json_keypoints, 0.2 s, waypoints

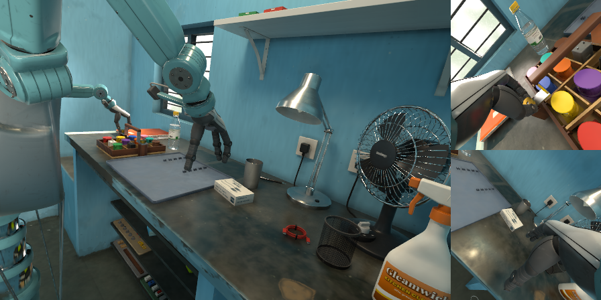R 302 -501 206, 0 0 -100, 100 0 0, 96, tips 15 -12 123, 21 106 124, 4 106 125. L 577 352 84, 0 0 -100, -98 19 0, 16, tips 20 -33 124, 17 -65 125, 4 -63 125. Base. Camera -102 -837 376, 79 56 -25, 60 -79 13
{"right": {"points": [301.9, -500.7, 325.7, 243.9, -500.6, 205.7, 359.9, -500.6, 205.7], "thumb": [15.0, -11.9, 123.1], "index": [21.2, 105.6, 124.3], "middle": [4.1, 106.2, 125.3]}, "left": {"points": [577.3, 352.5, 203.7, 559.8, 355.5, 83.7, 595.1, 348.6, 83.7], "thumb": [20.5, -32.9, 124.4], "index": [16.9, -65.0, 125.4], "middle": [4.0, -62.5, 124.6]}, "base": [0.0, 0.0, 0.000]}

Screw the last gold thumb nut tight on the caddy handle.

{"right": {"points": [302.0, -500.3, 325.8, 244.0, -500.3, 205.8, 360.0, -500.3, 205.8]}, "left": {"points": [577.7, 354.3, 203.6, 560.5, 357.4, 83.6, 595.2, 350.6, 83.7], "thumb": [20.5, -32.3, 124.0], "index": [16.9, -65.9, 125.4], "middle": [4.0, -63.5, 124.5]}, "base": [0.1, -0.1, 0.000]}
